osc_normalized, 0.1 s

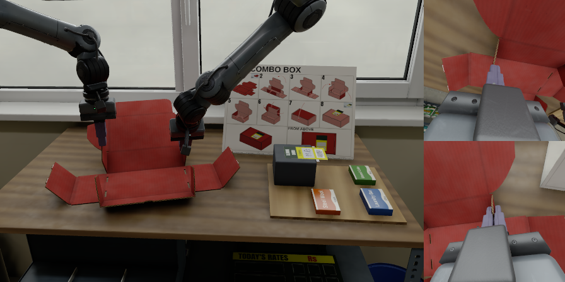R 446 -114 68, 61 5 -79, 4 -100 -3, 7. L 435 124 108, 0 0 -100, 2 -100 0, 0. Base. Camera -638 -25 561, 90 -15 -41, -16 -99 -1

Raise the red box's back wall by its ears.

[0.000, 0.000, 0.000, 0.005, -0.003, 0.008, 0.54, 0.002, 0.004, -0.013, 0.000, 0.000, 0.000, 1.00, 0.000, 0.000, 0.000]
